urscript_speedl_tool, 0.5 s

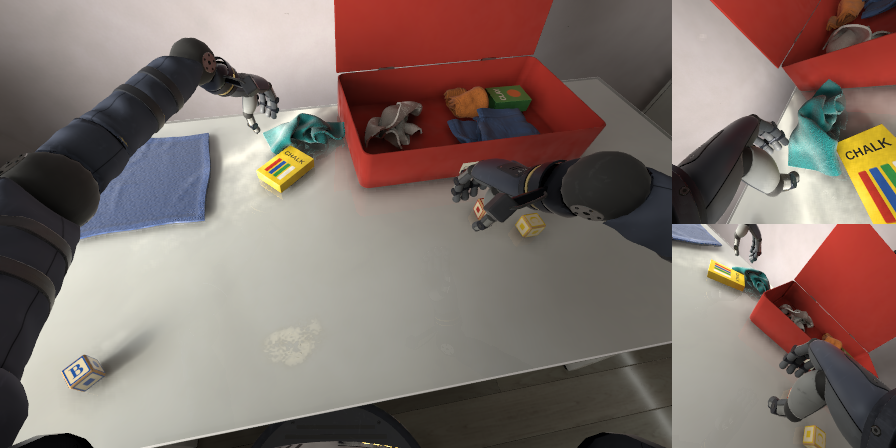R 230 434 347, -4 99 10, -30 -11 95, 45, tips 15 16 124, 21 77 125, 4 77 125, -13 78 122, -27 79 109. L -169 466 640, 4 100 7, -51 8 -86, 42, tips 15 -18 124, 21 -76 125, 4 -75 125, -13 -76 122, -28 -78 109. Base. Head 0 54. Camera 531, 0 81 59, 100 0 0

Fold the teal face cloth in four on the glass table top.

speedl(in_tool([0.000, 0.000, 0.000, 0.00, 0.00, 0.00]), a=5) # right
rq_move(135) # right
set_thumb([0.000, 0.000, 0.000]) # right
set_index([0.000, 0.000, 0.000]) # right
set_middle([0.000, 0.000, 0.000]) # right
set_ring([0.000, 0.000, 0.000]) # right
set_little([0.000, 0.000, 0.000]) # right
speedl(in_tool([-0.004, -0.009, 0.066, 0.00, 0.00, 0.00]), a=5) # left
rq_move(144) # left
set_thumb([0.000, 0.000, 0.000]) # left
set_index([0.000, 0.000, 0.000]) # left
set_middle([0.000, 0.000, 0.000]) # left
set_ring([0.000, 0.000, 0.000]) # left
set_little([0.000, 0.000, 0.000]) # left
set_base([0.000, 0.000, 0.000])
set_head([0.00, 0.00])
